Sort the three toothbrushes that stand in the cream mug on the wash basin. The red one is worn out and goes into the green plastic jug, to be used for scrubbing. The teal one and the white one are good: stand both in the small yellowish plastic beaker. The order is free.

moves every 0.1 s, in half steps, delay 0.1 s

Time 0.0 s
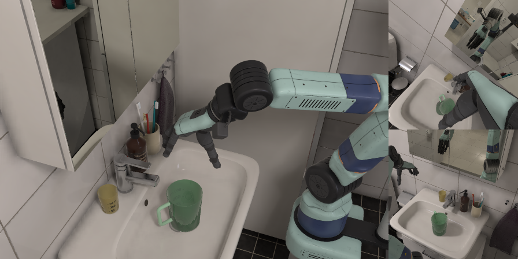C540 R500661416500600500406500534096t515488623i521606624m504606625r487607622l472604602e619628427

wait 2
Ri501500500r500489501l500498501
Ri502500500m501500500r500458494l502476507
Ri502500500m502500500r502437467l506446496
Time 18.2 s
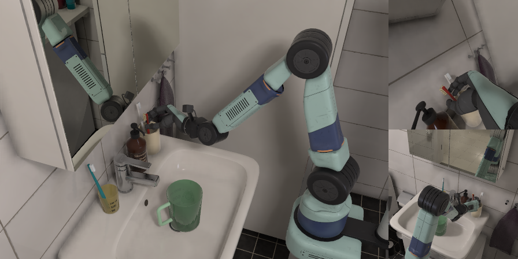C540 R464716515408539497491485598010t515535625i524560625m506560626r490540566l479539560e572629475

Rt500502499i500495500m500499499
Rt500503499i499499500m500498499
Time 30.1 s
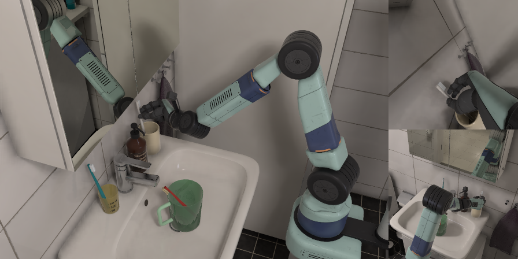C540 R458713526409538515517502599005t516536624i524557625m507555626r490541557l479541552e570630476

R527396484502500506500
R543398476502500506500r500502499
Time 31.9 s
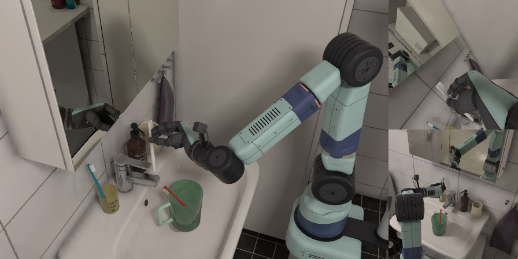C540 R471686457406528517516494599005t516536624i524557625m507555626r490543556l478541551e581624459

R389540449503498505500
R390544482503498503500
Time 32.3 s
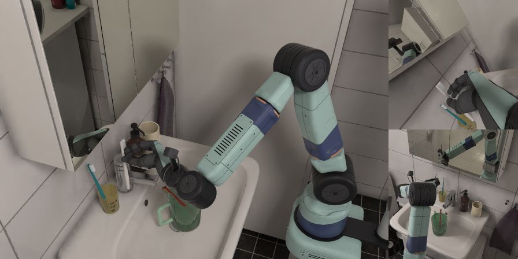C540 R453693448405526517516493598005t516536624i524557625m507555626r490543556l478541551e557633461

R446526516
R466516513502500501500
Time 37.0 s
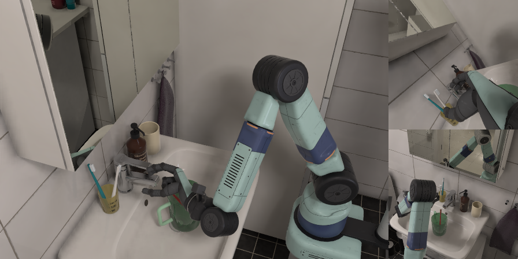C540 R471712446403518517515487598050t515514625i524579626m506579626r490540566l479539559e552636457

done
